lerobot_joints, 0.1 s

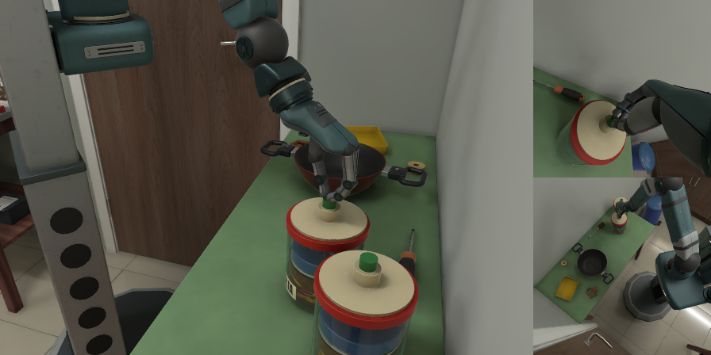R joints 73 45 111 -16 0, 240 -542 201, 1 -5 -100, 29 -96 5, 3, tips 15 38 124, 24 56 125, 6 55 125. Torso joints 782. Base. Camera -137 -974 531, 46 75 -48, 85 -52 0
{"j1.pos": 73.1, "j2.pos": 44.9, "j3.pos": 110.6, "j4.pos": -15.6, "j5.pos": -0.1, "grip.pos": 3, "thumb_x.pos": 15.2, "thumb_y.pos": 37.8, "thumb_z.pos": 124.5, "index_x.pos": 24.1, "index_y.pos": 56.0, "index_z.pos": 125.4, "middle_x.pos": 6.4, "middle_y.pos": 54.7, "middle_z.pos": 124.6, "t1.pos": 782.2, "forward.pos": 0.0, "left.pos": 0.0, "turn_left.pos": 0.0}

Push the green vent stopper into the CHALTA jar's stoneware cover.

{"j1.pos": 73.1, "j2.pos": 45.2, "j3.pos": 110.6, "j4.pos": -16.0, "j5.pos": 0.0, "grip.pos": 8, "thumb_x.pos": 15.2, "thumb_y.pos": 34.7, "thumb_z.pos": 124.6, "index_x.pos": 24.0, "index_y.pos": 58.9, "index_z.pos": 125.4, "middle_x.pos": 6.2, "middle_y.pos": 63.8, "middle_z.pos": 127.7, "t1.pos": 782.4, "forward.pos": 0.0, "left.pos": 0.0, "turn_left.pos": 0.0}
